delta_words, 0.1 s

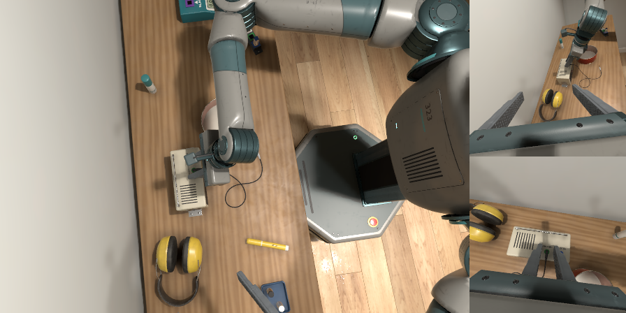R -115 899 132, -48 88 -6, -13 0 99, 30. L -41 672 -154, -52 67 53, 83 26 49, 128. Camera 1806, 0 98 18, 100 0 0

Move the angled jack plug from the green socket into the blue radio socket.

R right 0 tipaway 0 close 30 L right 0 tipaway 0
